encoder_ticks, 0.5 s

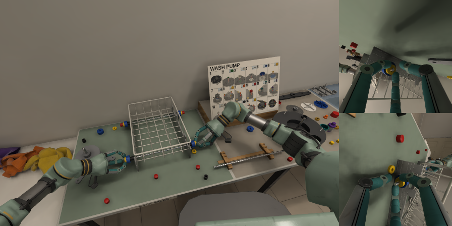R joints 66 23 -71 70 -89 89 105, 510 14 903, -32 73 -60, 22 68 70, 21, tips 0 -17 146, 16 9 147, -16 9 147. L joints 17 87 -41 102 -49 42 50, 438 387 904, 46 -66 -59, 25 73 -63, 23, tips 0 19 147, 17 -9 147, -17 -10 147. Torso joints 364. Base. Camera 42 176 1571, 72 -3 -69, -6 -100 -2
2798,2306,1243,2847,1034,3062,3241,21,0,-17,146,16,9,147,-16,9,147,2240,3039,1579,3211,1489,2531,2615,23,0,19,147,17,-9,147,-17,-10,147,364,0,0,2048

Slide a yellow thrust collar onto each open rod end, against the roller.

2794,2305,1247,2846,1030,3063,3240,21,0,-18,146,17,9,146,-16,10,147,1993,2997,1870,3209,1392,2572,2669,8,0,19,147,11,-9,144,-11,-9,145,366,0,0,2048
